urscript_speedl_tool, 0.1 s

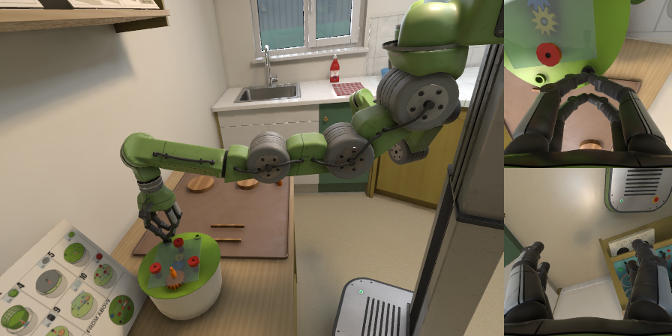R 423 612 1130, 0 100 0, -46 0 -89, 126, tips 18 -74 147, 18 74 147, -18 74 147, -18 -74 147. L -300 499 574, -1 100 -1, -100 -1 4, 0, tips 18 5 146, 18 -6 146, -18 -5 146, -18 6 146. Base. Camera 647, -6 49 87, 99 12 0

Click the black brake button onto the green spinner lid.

speedl(in_tool([0.000, 0.000, 0.000, 0.00, 0.00, 0.00]), a=5) # right
rq_move(0) # right
set_thumb([0.000, 0.000, 0.000]) # right
set_index([0.000, 0.000, 0.000]) # right
set_middle([0.000, 0.000, 0.000]) # right
set_ring([0.000, 0.000, 0.000]) # right
speedl(in_tool([0.000, 0.004, -0.028, 0.00, 0.00, 0.00]), a=5) # left
rq_move(255) # left
set_thumb([0.000, 0.000, 0.000]) # left
set_index([0.000, 0.000, 0.000]) # left
set_middle([0.000, 0.000, 0.000]) # left
set_ring([0.000, 0.000, 0.000]) # left
set_base([0.000, 0.000, 0.00])
